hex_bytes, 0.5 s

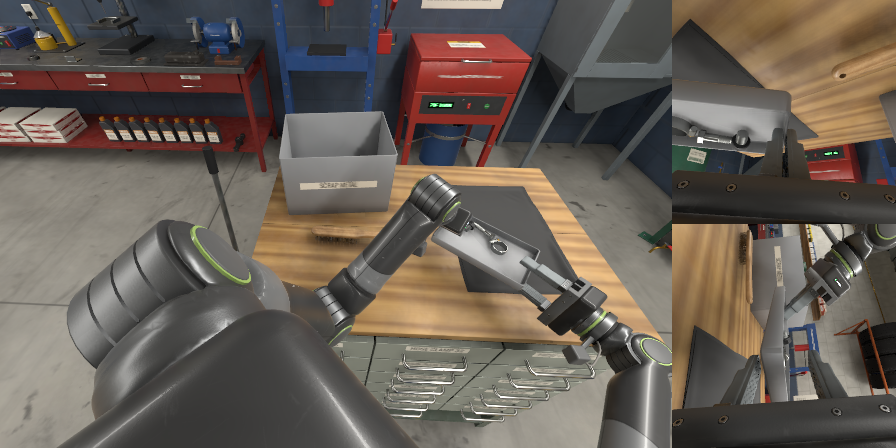R 375 502 339, -58 0 82, 0 -100 0, 52. L 250 492 475, 40 77 50, -76 -1 64, 3. Camera 1618, 0 73 69, 100 0 0

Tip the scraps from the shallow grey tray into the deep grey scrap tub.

80B7FC5B880080080087E800805802800800800FF7
